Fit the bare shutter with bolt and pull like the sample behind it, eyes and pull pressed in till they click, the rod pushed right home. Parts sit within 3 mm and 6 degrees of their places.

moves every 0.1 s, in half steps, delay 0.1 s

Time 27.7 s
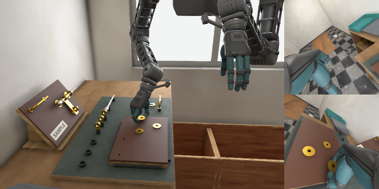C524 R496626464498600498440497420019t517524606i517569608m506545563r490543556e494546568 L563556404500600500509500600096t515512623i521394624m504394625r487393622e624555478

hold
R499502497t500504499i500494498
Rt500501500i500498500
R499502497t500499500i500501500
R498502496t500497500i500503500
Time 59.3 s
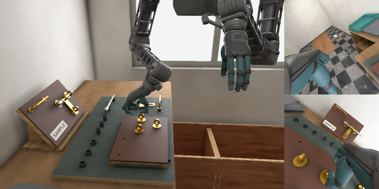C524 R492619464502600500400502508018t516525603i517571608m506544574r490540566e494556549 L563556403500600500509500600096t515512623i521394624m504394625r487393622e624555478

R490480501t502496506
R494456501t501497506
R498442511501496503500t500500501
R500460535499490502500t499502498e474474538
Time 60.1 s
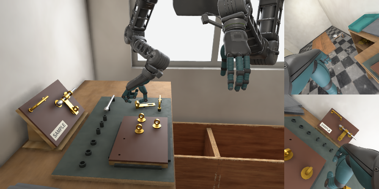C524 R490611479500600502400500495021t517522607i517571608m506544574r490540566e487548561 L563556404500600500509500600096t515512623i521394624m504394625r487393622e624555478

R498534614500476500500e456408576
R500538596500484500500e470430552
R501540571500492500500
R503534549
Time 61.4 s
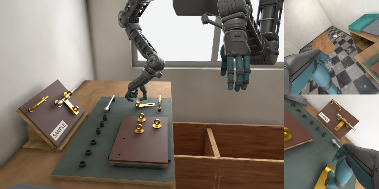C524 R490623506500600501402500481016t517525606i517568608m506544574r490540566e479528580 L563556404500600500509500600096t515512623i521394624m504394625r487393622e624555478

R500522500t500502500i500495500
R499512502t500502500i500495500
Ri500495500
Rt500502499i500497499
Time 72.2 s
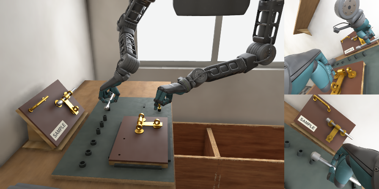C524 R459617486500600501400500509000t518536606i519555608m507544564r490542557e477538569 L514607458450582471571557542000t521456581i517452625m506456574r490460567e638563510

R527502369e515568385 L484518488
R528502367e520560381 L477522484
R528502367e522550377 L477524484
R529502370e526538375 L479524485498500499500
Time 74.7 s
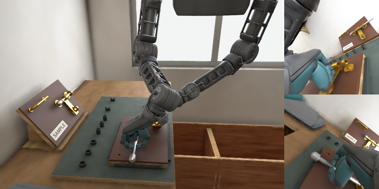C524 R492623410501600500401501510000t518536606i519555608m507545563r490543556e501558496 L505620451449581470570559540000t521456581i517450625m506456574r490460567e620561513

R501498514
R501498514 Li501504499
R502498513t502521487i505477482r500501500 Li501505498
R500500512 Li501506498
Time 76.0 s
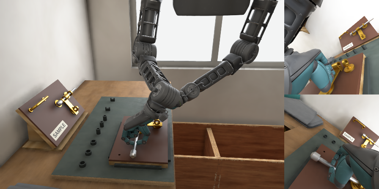C524 R492622414500600501401500511000t517536606i519555608m507545563r490544556e501559500 L505620451449581470570559540000t521456581i517451625m506456574r490460567e620561513

R503504544 Li502511495
R504502547
R504500551 Li502512495
R505502557e486504550 Li502511495
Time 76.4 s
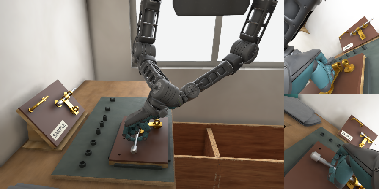C524 R492622421500600500401500511000t517536606i519555608m507545563r490544556e500561507 L505620451449581470570559540000t521456581i517452624m506456574r490460567e619561513

R507504561e485504552 Li502511495
R505502560 Li502512494
R506502555 Li502511495
R506502548
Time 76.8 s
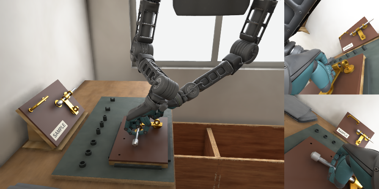C524 R493622431500600500401500511000t518536606i519555608m507545563r490544556e497562516 L504620451449581471570559540000t521456581i518454623m506456574r490460567e619561513

R503502533 Li501512494
hold
L511522502500500496500i502513494
Li503513494
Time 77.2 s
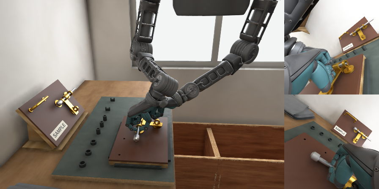C524 R494622437500600500401500511000t517536606i519555608m507545563r490544556e497562522 L504620451449581471570559540000t521456581i518456623m506456574r490460567e620561513

R501502506t502516491i504482487 Li503512494
Rt500506497i501493496 Li502509495
R501502506499498502500t500499500i500501500 Li502508496
Rt500497500i500503500 Li501507496
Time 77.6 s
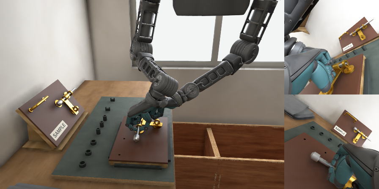C524 R494622437500600500401500511000t518535606i519555608m507545563r490544556e497562522 L504620451448581471570559540000t521456581i518457623m506456574r490460567e620561513

R502504501t500496500i500505500
R499504476t499487501i499515499m500499505r500498504
R496502446501498498500t499486501i499513499m500499506r500497506
R495500420t500494499i499507499m500500506r500497507
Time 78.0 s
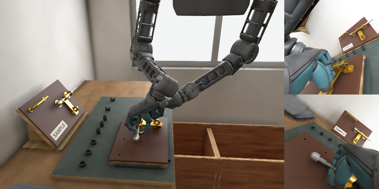C524 R494623436499600500401499510011t517528607i518563608m507545564r490543557e497562520 L504620451449581471570559540000t521456581i518455623m506456574r490460567e620561513

R495502412t500502499m499500506r500499505
R494502419500498500500m499499505r500500504e507486420
R488502436m500499504
R475500468
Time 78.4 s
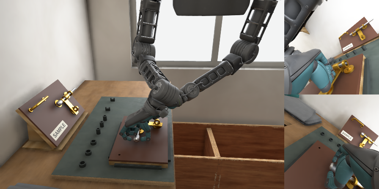C524 R492623419500600501400500509019t517523606i517570608m506544572r490540564e499560505 L504620451449581471570559540000t521456581i518455623m506456574r490460567e620561513

R469502497
R477502526
R494502541
R506502548
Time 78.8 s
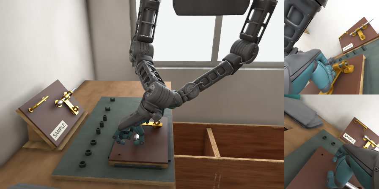C524 R487623415500600501400500509018t517524606i517570608m506543574r490540566e497559503 L504620451449581471570559540000t521456581i518455623m506456574r490460567e620561513

R505502553502500501500
R506502555t496500500
R507504554t495500500
R507504546t494500500
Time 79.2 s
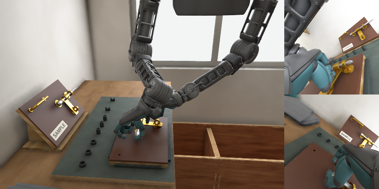C524 R487622425500600501400500509018t521524607i517570608m506543574r490540566e496560511 L504620451448581471570559540000t521456581i518456623m506456574r490460567e620561513

R506504536
R506504532t493500499
R504504531t493500499e488500523
R504504524
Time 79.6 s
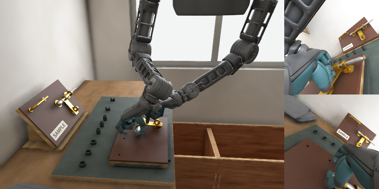C524 R488622431500600501400500509018t519524607i517570608m506543574r490540566e495561517 L504620451448581471570559540000t521456581i518456623m506456574r490460567e620561513

hold
Rt494500500
hold
R504504509t497504500i500495500 L512518503
R503500499t499505500 L518496504
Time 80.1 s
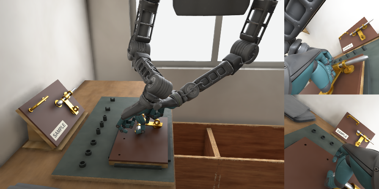C524 R488622433500600501400500509018t518524607i517570608m506543574r490540566e494561519 L504620451448581471570559540000t521456581i518456623m506456574r490460567e620561513

R502492489i500495500 L526468507e561510462
R501464491i500498500 L543442503i502507497e592508442
R499438502t500501500i500499500 L560432495i499494503e610500436
R502436532t500503498i501494498m500500499r500500499 L590440487i498490505e621492448
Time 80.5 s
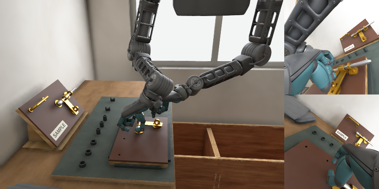C524 R488618432500600501400500509010t517529607i518564608m506543574r490540566e494561517 L511612452450582471571558540000t521456581i519463619m506456574r490460567e631563507

R508454566t501511495i502487494m500500497r500500497 L612448482i498490504
R514478603t501500500i500501500m500500501r500500501 L624450478
R518494626t500497502e484482614 L626450474
R527504639r500500502e486472623 L624450473i500498501
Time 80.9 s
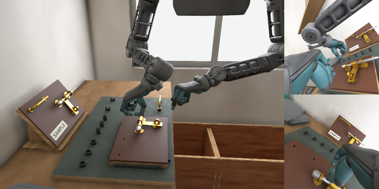C524 R490609447500600501400500509003t518534605i519559606m507543573r490540565e491560529 L534600448450582471571557540000t521456581i518454624m506456574r490460567e656560497

R536504640e491464621 L622452474i500498501
R548504635e499460612 L607456475
R557506632e504454604 L591464478
R567506628e511454593 L565474486
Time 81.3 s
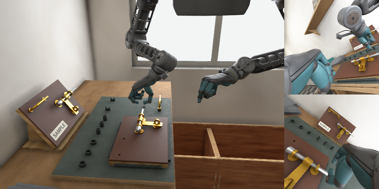C524 R497610472500600501400500508009t518530607i518564607m507543575r490540566e489553554 L555592443450582471571557540000t521456581i518453624m506456574r490460567e680548493

R574506623e514454579 L544484490
R574506612e517460567 L522492495
R568510596e517466553
R554530573
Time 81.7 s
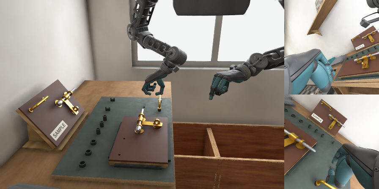C524 R511610497500600501400500508009t518530607i518564607m507543575r490540566e491543571 L565587441450582471571558540000t521456581i518453624m506456574r490460567e689542493

R537552551
R518556525
R505548508
R499528497
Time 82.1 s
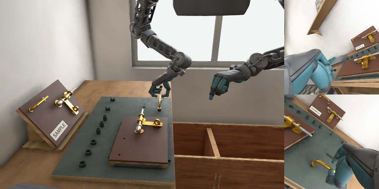C524 R519620509500600501400499508009t518530607i518564607m507543575r490540566e495541575 L565587441450582471571558540000t521456581i518453624m506456574r490460567e689542493

hold
hold
hold
R499500502500498500500t500505500i500496501
hold
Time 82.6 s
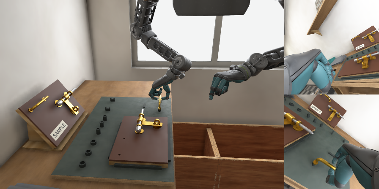C524 R519622508500600501400500509009t518530607i518564607m507543575r490540566e496542574 L565588441450582471571558540000t521456581i518453624m506456574r490460567e689542493

Ri501495500
Ri501495500
Rt500501500i501495500
Rt500499500i500495500
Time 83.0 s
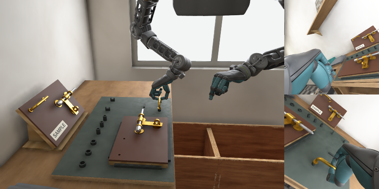C524 R519622508500600501400500508001t518535607i519558608m507543575r490540566e495542574 L565588441450582471571558540000t521456581i518453624m506456574r490460567e689542493

Rt500501498i500497498m500500499
Rt501509494i502491494m500500497r500500498
Rt502516490i503486490r500500497
R500496500t502517490i503485489m500500497r500500497
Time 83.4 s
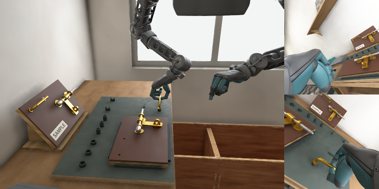C524 R519622508500600501400500508000t518535605i520555607m507543573r490540565e495542574 L565588441450582471571558540000t521456581i518453624m506456574r490460567e689542493

R501478498t502518490i503483489m500500497r500500497
R498456496m500500497r500500497
R491432480t502518489m500500497r500500497e483494501
R481418458i504483488m500500497r500500497e488502493
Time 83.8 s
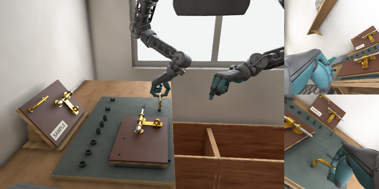C524 R519616508500600501400500508000t517536606i519554608m507543569r490541561e495541575 L565588441450582471571558540000t521456581i518453624m506456574r490460567e689542493

R467432423e527518486
R455460397m500500497r500501497e543540468
R447484380
R442494370
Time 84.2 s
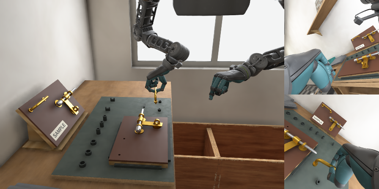C524 R512605491500600501400500508000t517536606i519554608m507543566r490541558e498544572 L565588441450582471571557540000t521456581i518453624m506456574r490460567e689542493

R440498369t503518489i504483487m500501498r500501499e500558397
R442498370e494550391
R442496370e492542387
R442496370e491532384
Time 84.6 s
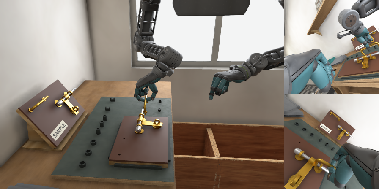C524 R500605465500600501400500508000t517536606i519554608m507544563r490542556e499556552 L565588441450582471571558540000t521456581i518453624m506456574r490460567e689542493

R443496371e491522382
R443496371e491514382
R444498374e491506384
R449504381e492498392
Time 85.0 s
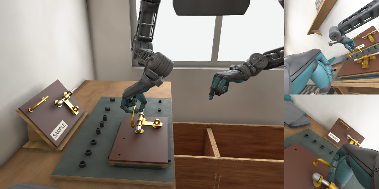C524 R488604438500600502400500508000t517536606i519554608m507544563r490542556e497561528 L565588441450582471571558540000t521456581i518453624m506456574r490460567e689542494

R457524403e496492411
R468546426e500490432
R480552457
R490542478
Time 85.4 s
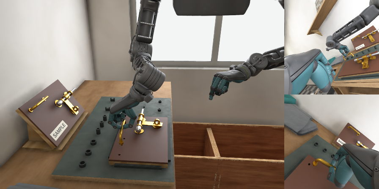C524 R480609420500600502400500508000t517536606i519554608m507544563r490542556e497560509 L565587441450582471571558540000t521456581i518453624m506456574r490460567e689542493

R497526493
hold
hold
hold
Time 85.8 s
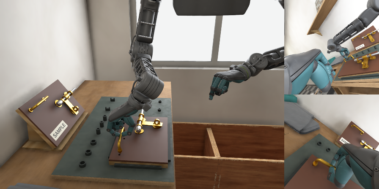C524 R479615417500600501400500508000t517536606i519554608m507544563r490542556e497560506 L565588441450582471571558540000t521456581i518453624m506456574r490460567e689542493

hold
R500504500493500507500
R500508500486500515500
R501512503490500513500
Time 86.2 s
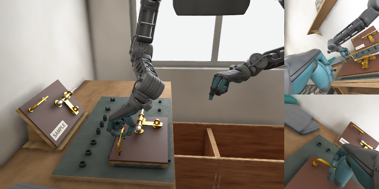C524 R479615417496600498400497508000t517536606i519554608m507544563r490542556e497560507 L565588441450582471571558540000t521456581i518453624m506456574r490460567e689542493

R500510500
R498510499
R500512500
R502512501
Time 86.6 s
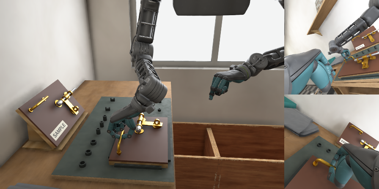C524 R479617417493600495401493508000t517536606i519554608m507544563r490542556e498560508 L565588441450582471571558540000t521456581i518453624m506456574r490460567e689542493

R502508501
hold
hold
R500500500
